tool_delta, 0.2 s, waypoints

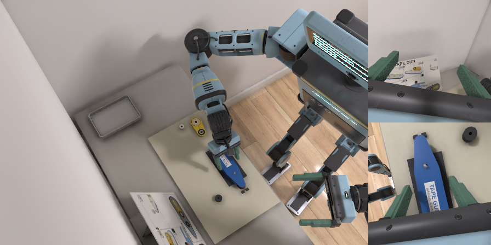R 147 1374 544, 21 91 -35, -85 0 -52, 70. L 283 964 277, -100 7 1, 2 11 99, 110. Base. Camera 1444, -1 89 46, 100 2 0

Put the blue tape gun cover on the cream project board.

R499500501500500500500 L501500500 B500500500
